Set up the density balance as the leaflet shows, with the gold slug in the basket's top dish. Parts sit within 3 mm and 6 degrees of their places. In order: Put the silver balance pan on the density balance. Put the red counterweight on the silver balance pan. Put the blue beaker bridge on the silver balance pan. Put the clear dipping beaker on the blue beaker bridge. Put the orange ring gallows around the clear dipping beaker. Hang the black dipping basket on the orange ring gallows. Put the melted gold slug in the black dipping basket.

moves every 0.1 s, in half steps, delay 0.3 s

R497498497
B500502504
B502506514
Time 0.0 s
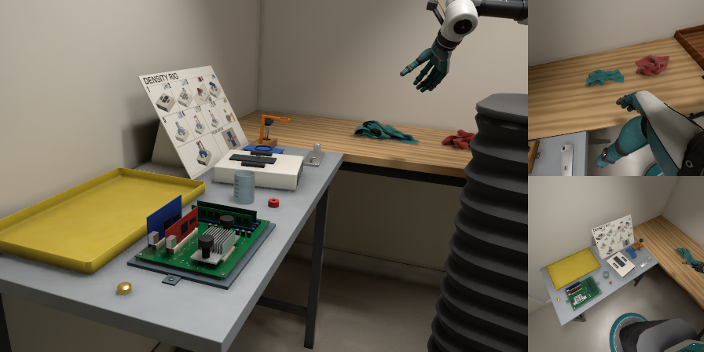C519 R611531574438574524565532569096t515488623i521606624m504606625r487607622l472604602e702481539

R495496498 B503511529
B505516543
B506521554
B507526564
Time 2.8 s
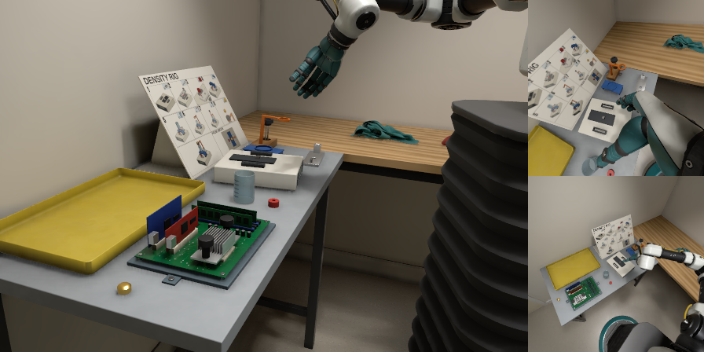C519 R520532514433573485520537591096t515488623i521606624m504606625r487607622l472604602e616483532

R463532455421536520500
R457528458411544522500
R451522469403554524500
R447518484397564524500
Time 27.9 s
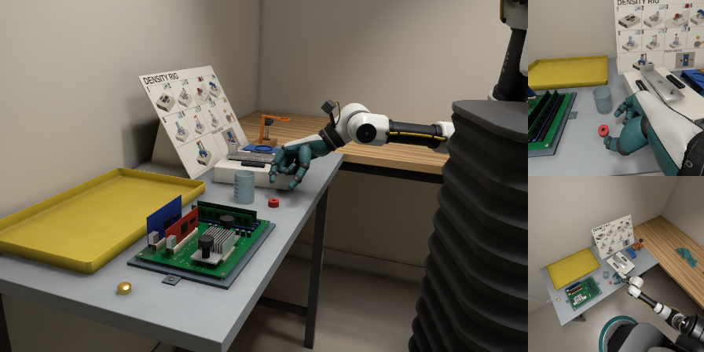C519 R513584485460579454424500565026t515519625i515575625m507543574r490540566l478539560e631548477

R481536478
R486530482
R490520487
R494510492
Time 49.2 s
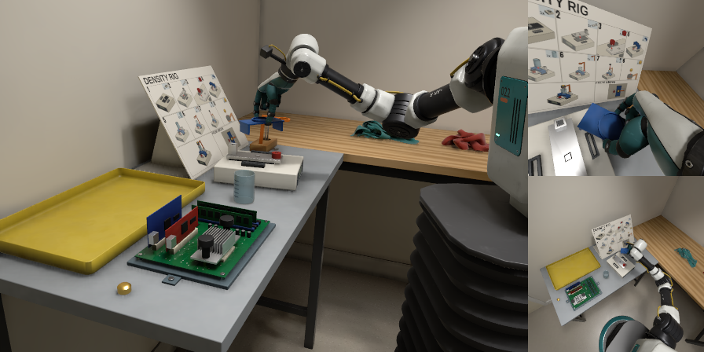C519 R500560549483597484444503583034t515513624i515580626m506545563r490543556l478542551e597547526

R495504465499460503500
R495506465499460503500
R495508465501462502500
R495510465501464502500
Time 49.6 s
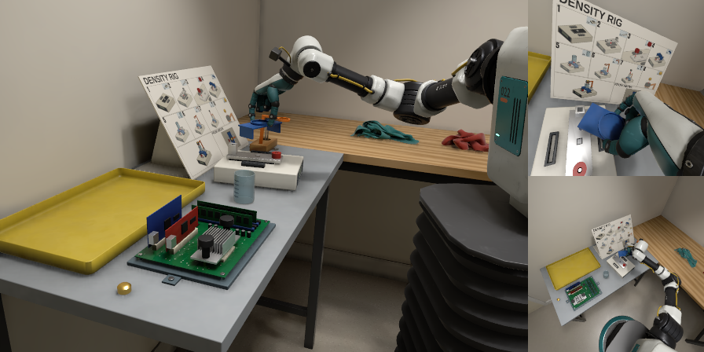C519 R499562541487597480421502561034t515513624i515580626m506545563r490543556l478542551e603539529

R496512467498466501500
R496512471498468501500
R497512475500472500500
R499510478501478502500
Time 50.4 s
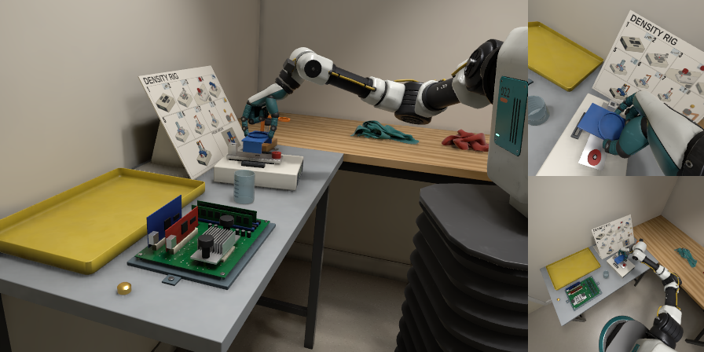C519 R498568530496597476402501522034t515513624i515580626m506545563r490543556l478542551e601543528

R501510497
R501504497
R501500497
hold
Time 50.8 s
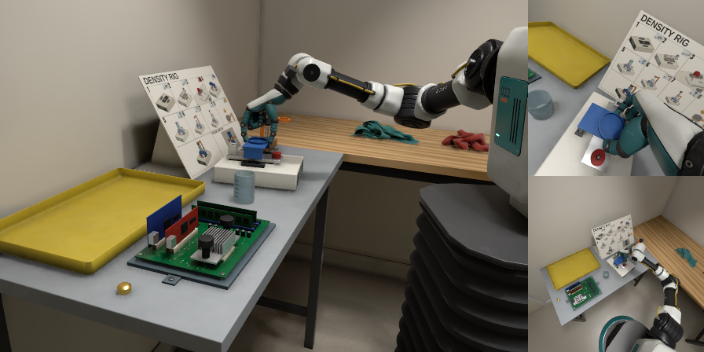C519 R498571529497597476402501519034t515513624i515580626m506545563r490543556l478542551e601545527

hold
hold
hold
hold
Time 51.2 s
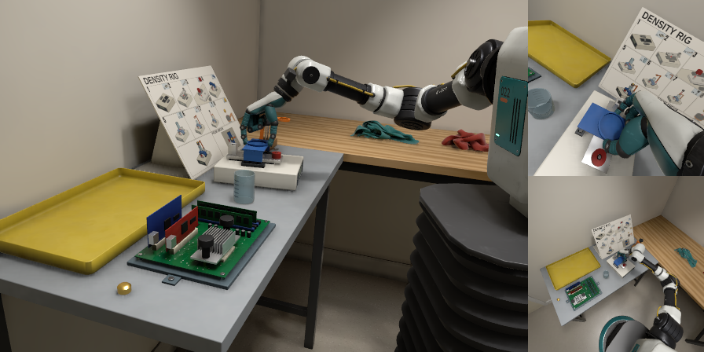C519 R497572529497597476402501519034t515513624i515580626m506545563r490543556l478542551e601545527

hold
hold
R504498498
R504500500
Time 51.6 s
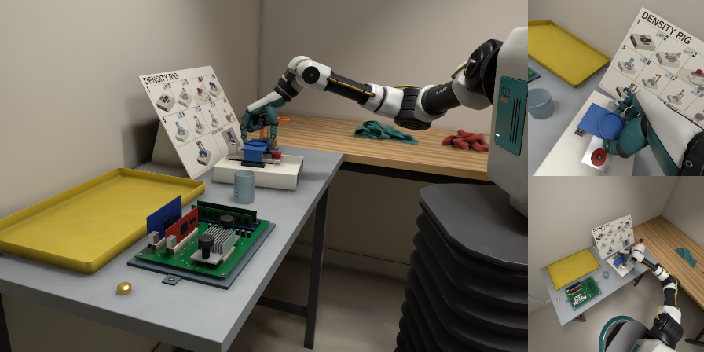C519 R497572529497597476402501519034t515513624i515580626m506545563r490543556l478542551e601545527

R503500501499500503500
R502500499
R503502497500500500500
R501502497
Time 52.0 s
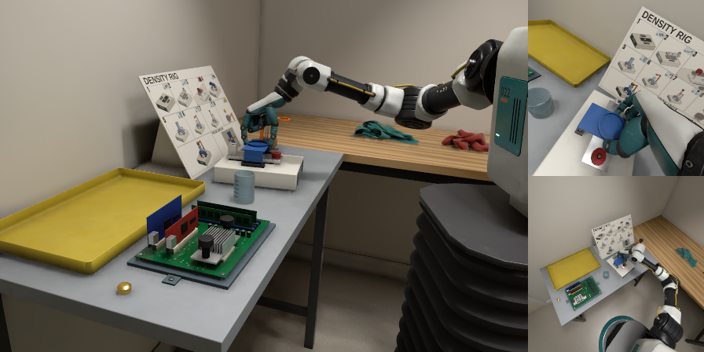C519 R498573530496597476402501519034t515513624i515580626m506545563r490543556l478542551e602544527

R501504497
R501506497
R501506497
R501506497
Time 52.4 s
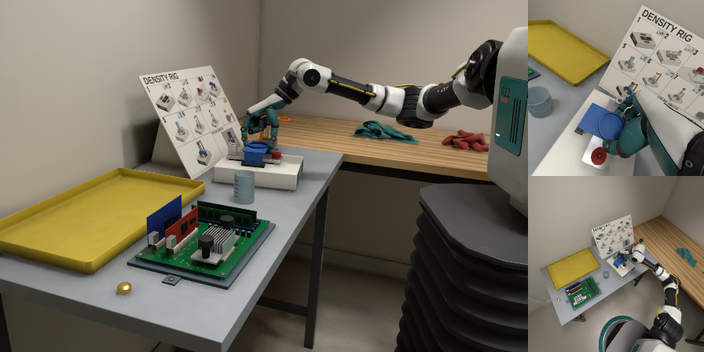C519 R498574530496597476402501519034t515513624i515580626m506545563r490543556l478542551e602545527

hold
hold
hold
Rt501509499i501491499
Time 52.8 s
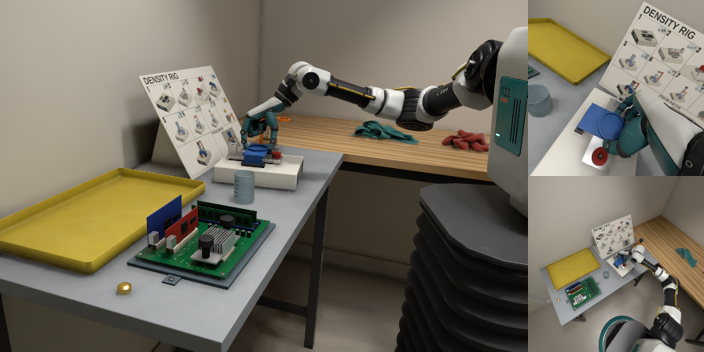C519 R498576529496597476402501519034t515513624i515580626m506545563r490543556l478542551e602546527

Rt500501500i500500501
Rt500498500i500502500
Rt500496500i500504500
Rt500491500i500508499m500499503r500499502l500499501
Rt500491500i500508500m500500506r500496504l501498505
Rt500491500i500505500m500498507r500499505l500499503
Rt500491499m500500506r500497505l501498506
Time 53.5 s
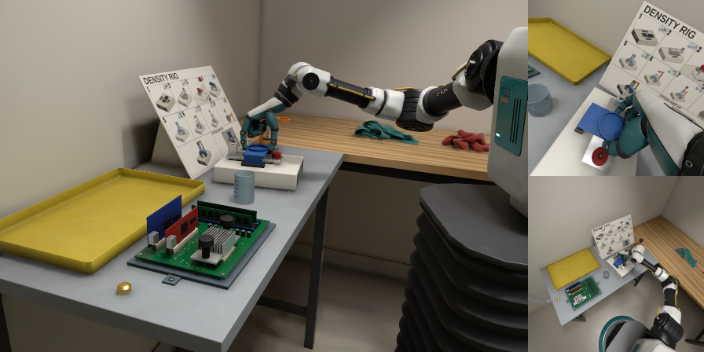C519 R497576530496597476402501519041t515509624i515586625m506544565r490543557l478542551e602546527

Rt499490499m500500505r500500506
Rt499490499
R505490498t499489499m500500503l500500502
R505476502r500500502
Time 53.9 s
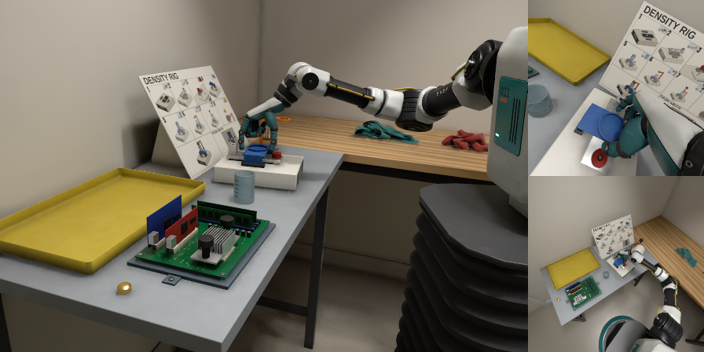C519 R497576530496597476402501519043t515508624i515590626m506543572r490540563l479539557e602546527

R507462506t500488499m500500501l500500501
R503452507t500502501
R502460505t501506501
Rt500507501
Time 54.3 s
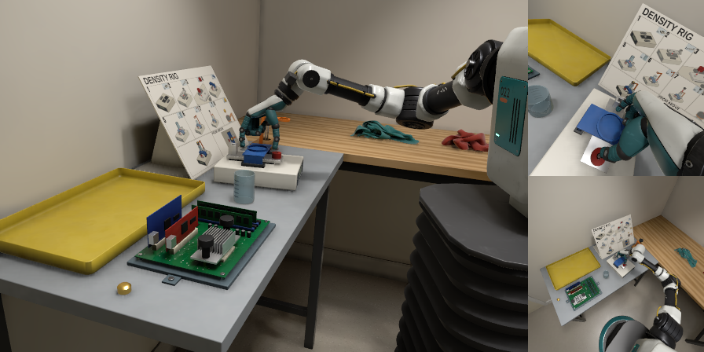C519 R498572530496597476402501519054t514498624i515590626m506543574r490540566l478539559e602543528

R502492499
Rt500502500
hold
hold
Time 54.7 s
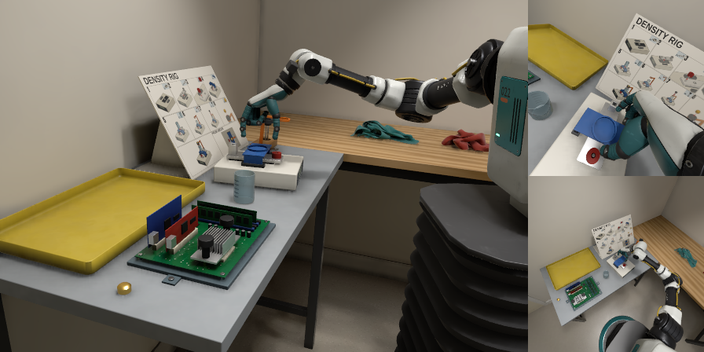C519 R498568531496597475402501519047t515504625i515590626m506543574r490540566l479539559e602541529

Rt500498500i501502500m500500504
Rt500493500i503508500m499505522
Rt500488499i506513499m499527543
Rt500486499i506513499m500552545
Ri506509498m501553528
Rt500494499i503504499m501538509
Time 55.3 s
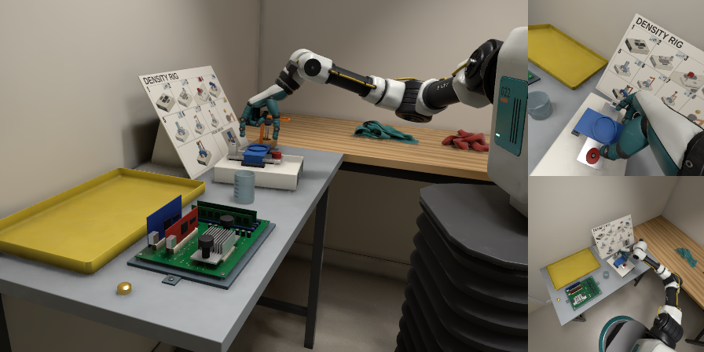C519 R498568531496597476402501519067t515496624i519600625m505555608r490540566l479539559e602541529

Rm501519500
hold
R499496494t500505502i500492502m500494500
R494498476500506504500t500512502i500483502m500488500
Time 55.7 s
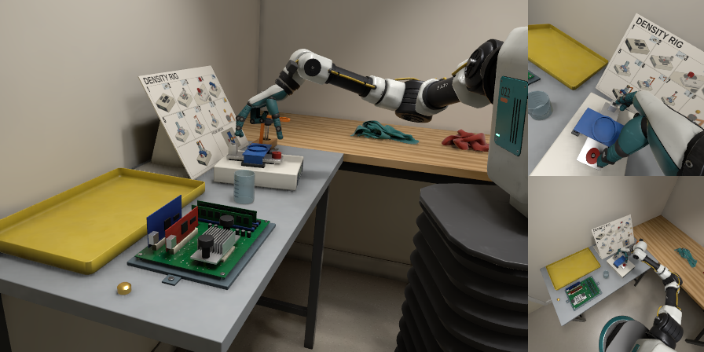C519 R498568531496597476402501519096t515488623i523606624m506603626r490540566l479539559e602541529

R489502455498514510500t500511501i500485501m500488500
R486506434495520513500t500512501i500489500m500489500
R484508426491522515500t500508500i500498500m500495500
R486510421486524517500t500504499i500498500m500495500
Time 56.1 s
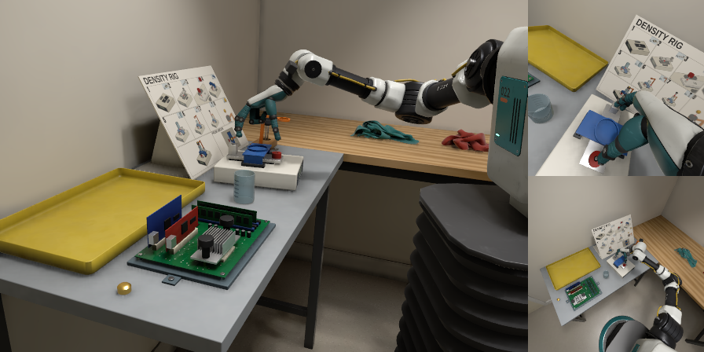C519 R496568527492597475403498524082t515496624i523591626m506595625r490540566l479539559e603542528

R492510424482524519500t500502498
R498510433480524520500t500496500i500498500m500497500
R503510439480522518500t500504501i500495500m500495500r500500498l500500499
R506508445477522517500t500502500i501500500m500499500r500500499l501500500
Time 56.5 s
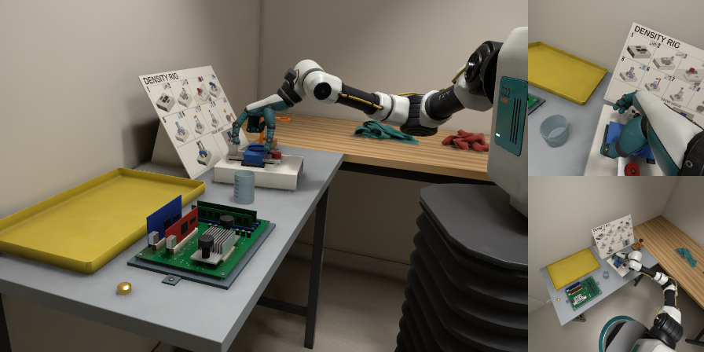C519 R493571510474591468410489542068t515504625i523588626m506588625r490540566l479539559e605552524

R507508451476522515500t500511500i500498500m500497500r500500498l500500499
R510508458476522515500t501515499i500496500m500495499r500500497l501500497
R514508463474522516500t500499499i500502500m500502500r500500501l500500501
R515506469475522513500
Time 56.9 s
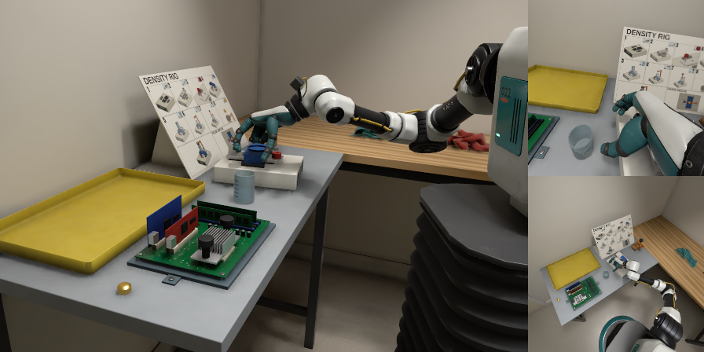C519 R494572500460583461418487556063t515507625i524586626m506585625r490540565l479539559e610562518

R517508475474522511500r500500502l500500502
R515506480478520510500r500500501
R513508485480520509500
R511504491484518507500
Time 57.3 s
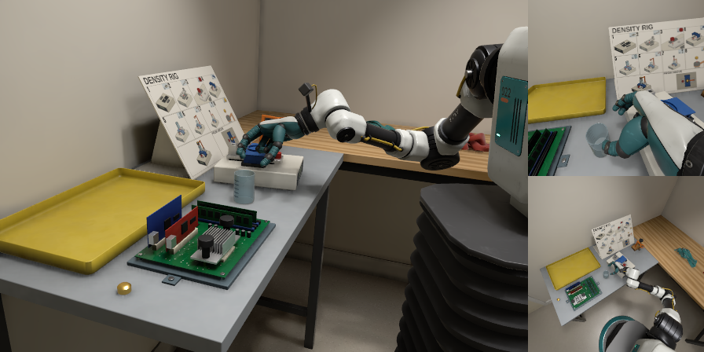C519 R496574494445570454430491571064t515508624i524587626m506587625r490540566l479539560e615570512

R512504492485514507500
R510502493487512506500
R506502495491510504500
R503498497495506502500
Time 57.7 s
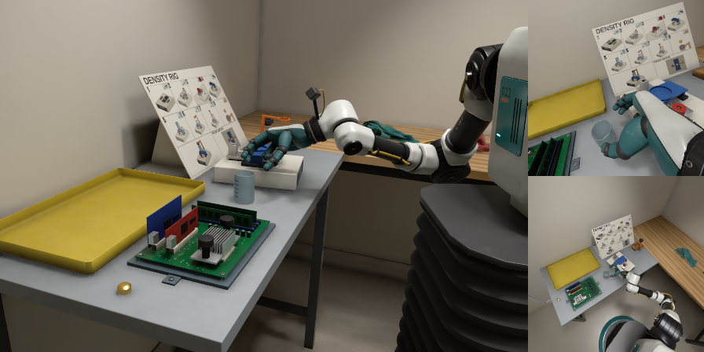C519 R498575492436561453440497580066t515507624i524588626m506587625r490540566l479539559e620575506

hold
hold
hold
hold
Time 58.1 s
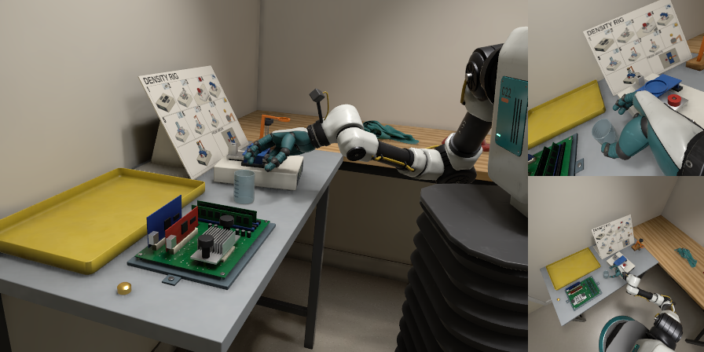C519 R499575492432557454444500583066t515507624i524588626m506587625r490540566l479539559e621576504

hold
hold
R498498496
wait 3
R489510490
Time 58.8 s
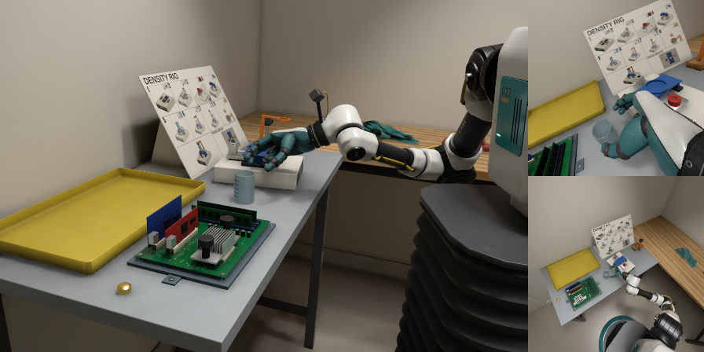C519 R499576492432557454444500583066t515507624i524588626m506587625r490540566l479539559e621577503

R476524480
R469530474501502502500
R472528476
R478522479
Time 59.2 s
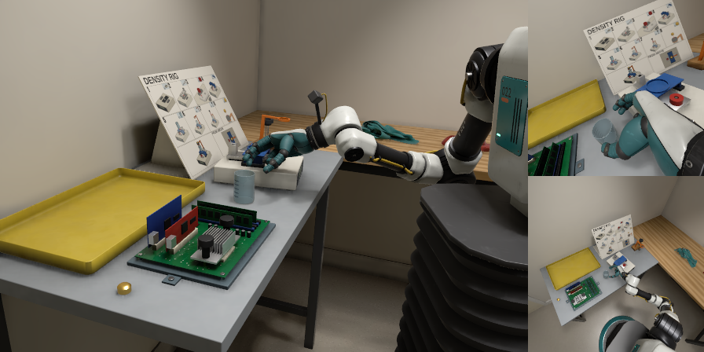C519 R497578490432557454444500583066t515507624i524588626m506587625r490540566l479539559e618583495

R485514485
R492508493
R498500496
hold
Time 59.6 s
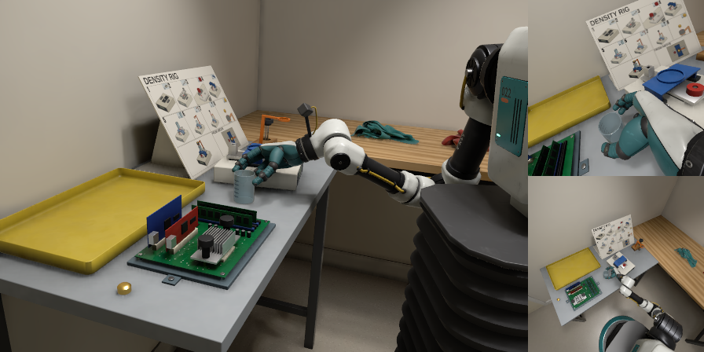C519 R491584486432557454444500583066t515507624i524588626m506587625r490540566l479539559e612591481

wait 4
R504496498
hold
hold
hold
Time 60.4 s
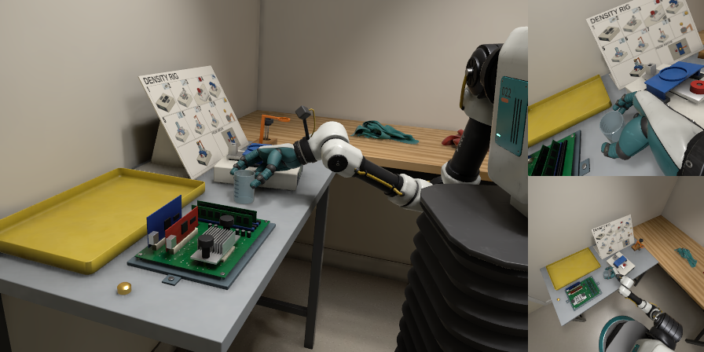C519 R491584486432557454444500583066t515507624i524588626m506587625r490540566l479539559e611591480

Rt500506500i500496500m500495500
hold
Rt500506500m500495500
Rt500505500i500496500m500495500
Rt500504500i500496500m500495500
Rt500504500i500496500m500495500
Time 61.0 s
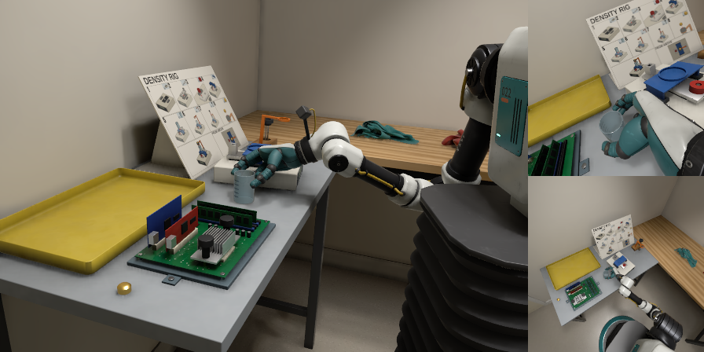C519 R492584486432557454444500583056t515512624i524584626m506583626r490540566l479539559e612591480

Rt500504500i500495500m500495500
Ri500495500m500495500
Rt500499500i500495500m500500499
Ri500494499
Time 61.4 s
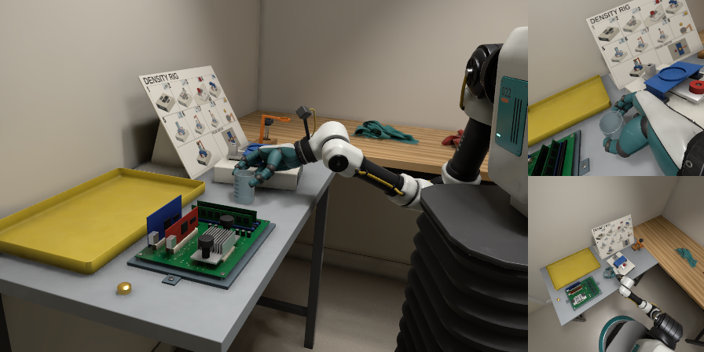C519 R492584486432557454444500583047t515516624i524578626m506577626r490540566l479539559e612591480

Rt500507499i500497499m500496499r500500499
Rt501516498i499495499m500492499r500500497l500500498
Rt501522496i499493499m500490498l501500497
Rr500500497
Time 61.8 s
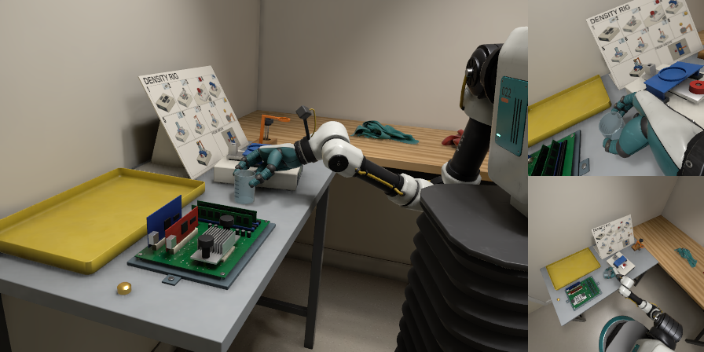C519 R492584486432557454444500583046t515514624i524575625m506577625r490540566l479539559e612591480

Ri499491499m500490498r500500497l501501497
Rt501519497r500500497
R499490498m500489497r500500497l500500498
R499478498r500500497l500500498
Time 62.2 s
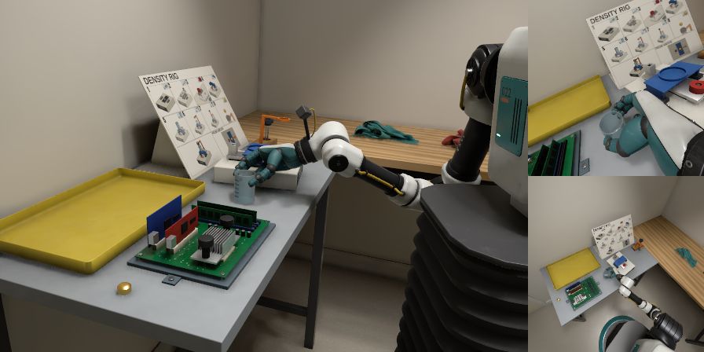C519 R492584486432557454444500583043t515517624i524576625m506576625r490540562l479540556e612591480

R501466497
R503458497r500501498l500501498
R501464497
hold
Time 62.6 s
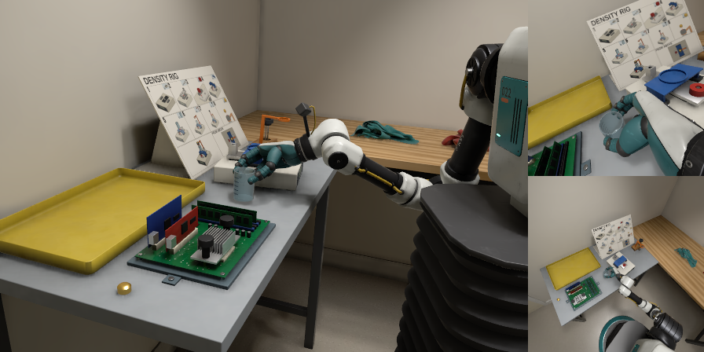C519 R491581486432557455444499583043t515517624i524575626m506575625r491540559l479540553e610591481

Rr499501498l500501499
hold
hold
R505474511500506500500r500502499l500501499
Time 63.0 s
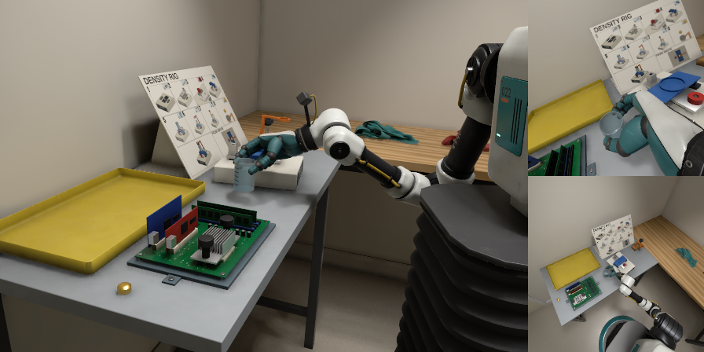C519 R491576486432557454444500583043t515517624i524575626m506575625r490541557l478541552e608590483

R507450525499514498500
R512426541501524497500
R514420551501530497500
R515428559499534498500
R514442566499538498500
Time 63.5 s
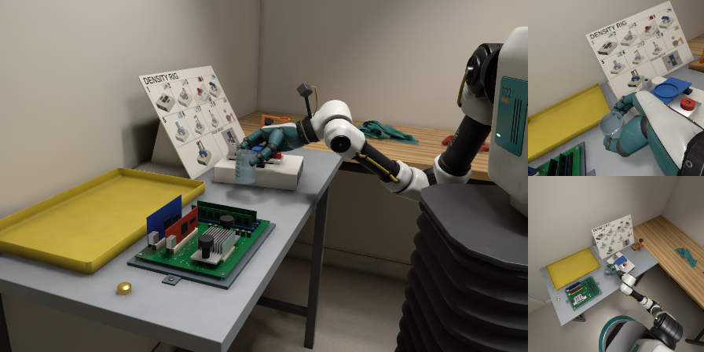C519 R492568492428558461452500588043t515517624i524575626m506575625r490543556l478542551e605587489

R515462568502540499500
R515480568501542497500
R513494564501540497500
R513496562499538498500
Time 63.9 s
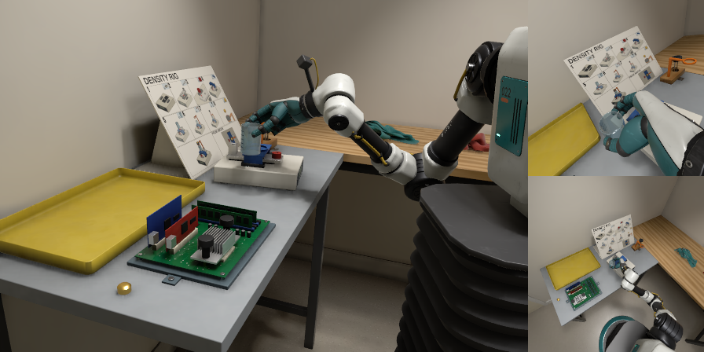C519 R495557508421559483480501598043t515517624i524575626m506575625r490543556l478542551e600582497

R512498556499534498500
R511496550502530499500
R509500540502524499500
R508502532502520499500
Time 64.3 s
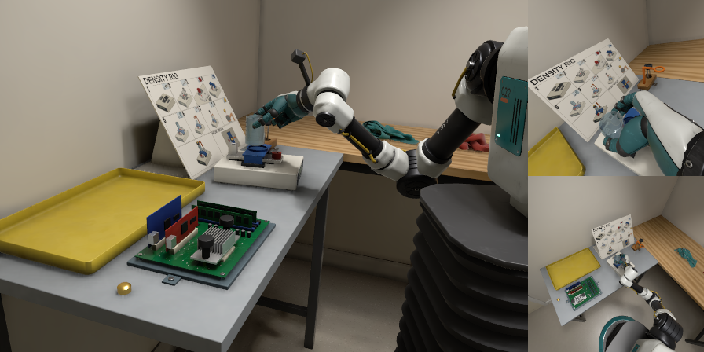C519 R497556522420560503505502600043t515517624i524575626m506575625r490543556l478542551e596580498

R507510521499514498500
R504516509500508500500
R503514501
R501508497
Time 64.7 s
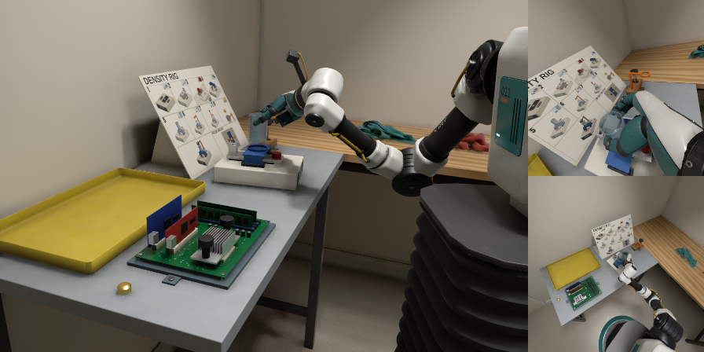C519 R499558528421560513517501599043t515517624i524575626m506575625r490543556l478542551e594580498

R501502497
R501502497
hold
hold
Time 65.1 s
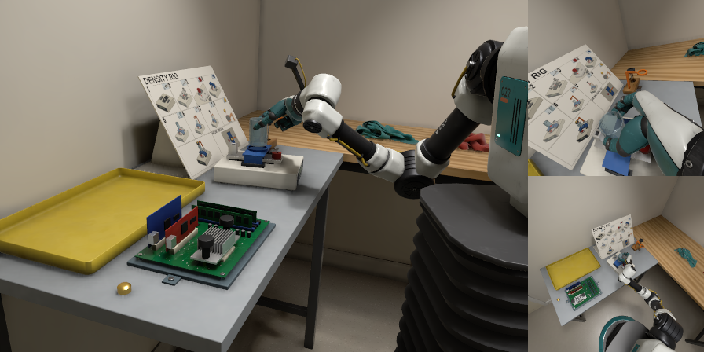C519 R499561529421560514518501598043t515517624i524575626m506575625r490543556l478542551e595581497

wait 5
R501498497502500499500
R498500496
R498500496502500499500
R501500497
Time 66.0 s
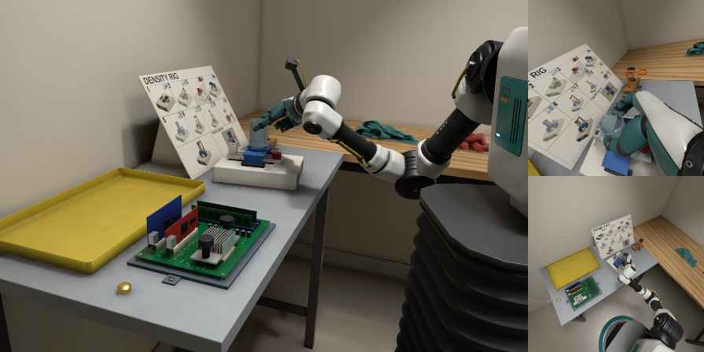C519 R499561529421560514518500598043t515517624i524575626m506575625r490543556l478542551e596581496

R501500497
R501502497
R501506497
R503506497
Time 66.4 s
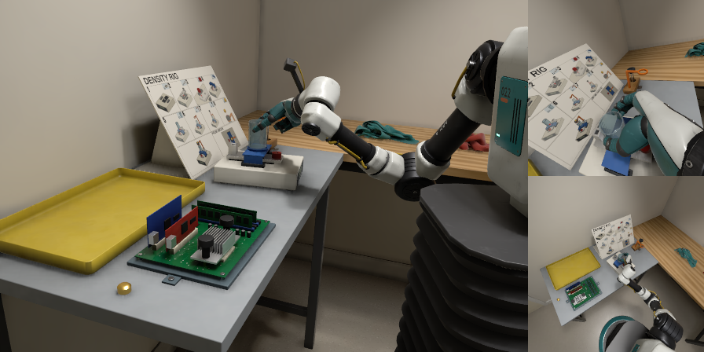C519 R498562529422561515518500598043t515517624i524575626m506575625r490543556l478542551e595582495

hold
R501498497
hold
hold
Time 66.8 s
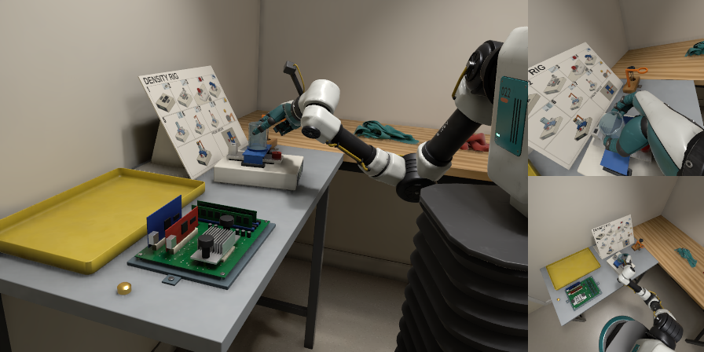C519 R499563528422560515518500598043t515517624i524575626m506575625r490543556l478542551e596583495

hold
Rt500510499i500496500m500494499
Rt500499500i500499500m500499500
Rt500498500i500502500m500502500
Rt500496500i500504500m500504500
Rt500491500i500511500m500511500r500499502l500499501
Rm500510500r500497503l501497503
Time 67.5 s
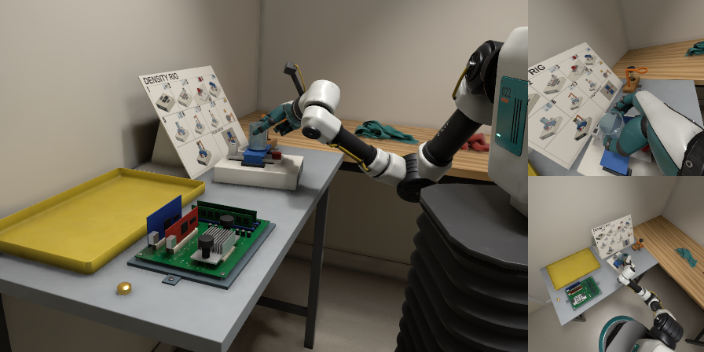C519 R498564528422560515518500598046t516515624i524576626m507576626r490543556l478542551e596583495

Rt500495500m500507500r500498506l501498506
Ri500501500m500501500r500499504l500499504
R507490497r500500503l500500502
R517480494r500500502l500500502
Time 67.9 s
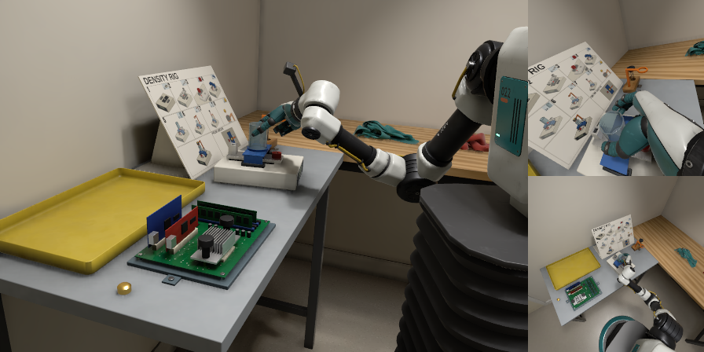C519 R498564528422561515518500598064t515507625i524587626m507587625r490541559l479540554e596583495

R527472492r500500502
R533466492r500500502
R527472492r500500502l500500502
Rr500500502
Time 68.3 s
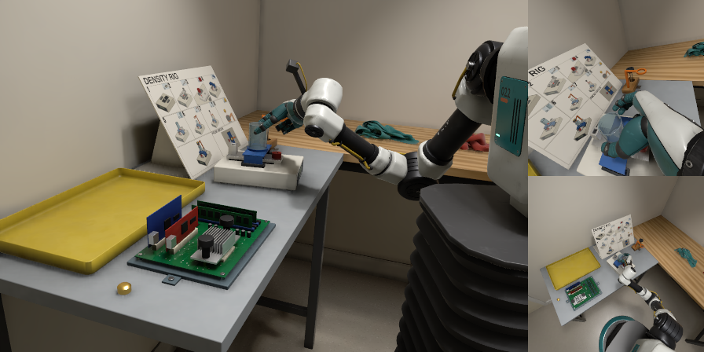C519 R501561528422560515518500598064t515507624i524586626m507586626r490541563l478540557e598581498

R503494497r500500502
hold
Rl501499501
R500492496
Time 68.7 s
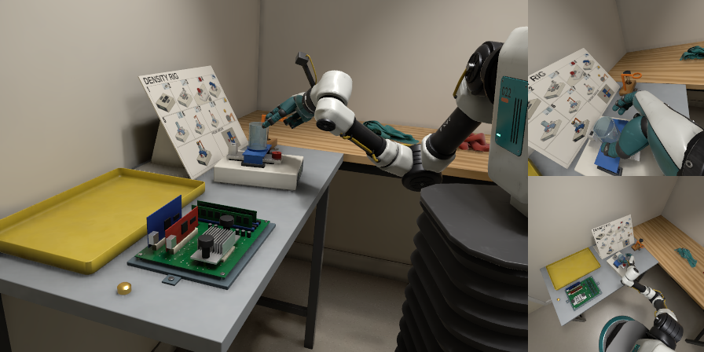C519 R505558527422561515518500598064t515507625i524586626m507586626r490541565l478540559e601578502

R496476486500492500500
R493456475502484499500
R491446469502482499500
R491450469502482499500
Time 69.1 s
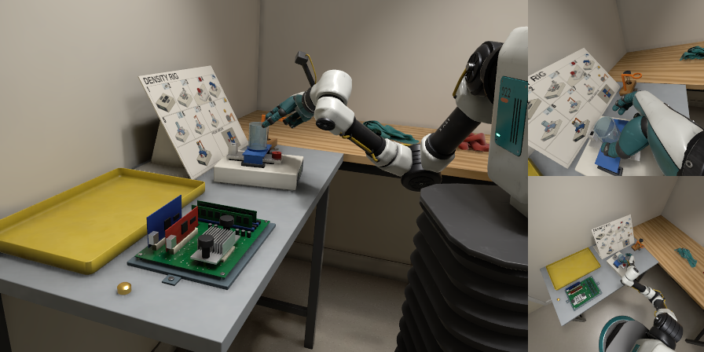C519 R504556526421560513516500599064t515507625i524586626m507586626r490540566l479539560e600578503

R495468478
hold
R500496496
hold
